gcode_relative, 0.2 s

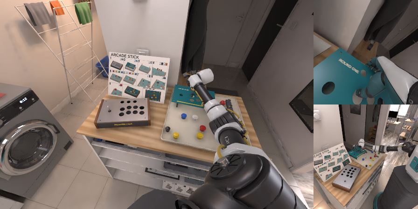R 479 -705 63, 9 1 -100, 63 -77 5, 74, tips 16 4 125, 21 93 126, 4 93 125, -13 93 121, -27 87 110. Base. Head -38 42. Camera 71 -58 610, 57 -45 -69, -61 -79 1

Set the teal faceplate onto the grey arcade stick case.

G91 G1 X-12.8 Y-3.9 Z35.3 A0.0 B-0.1 C6.6 S58.6
